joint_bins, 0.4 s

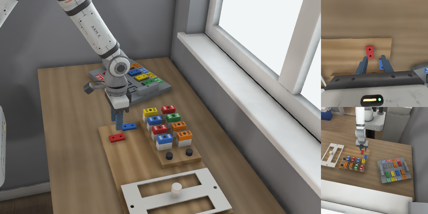R joints -7 32 118 1 30 2, 517 59 68, 1 1 -100, -8 100 1, 40. Torso joints 503. Camera 309 -837 776, 31 76 -57, 94 -32 7

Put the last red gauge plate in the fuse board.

133 135 131 127 117 126 93 128
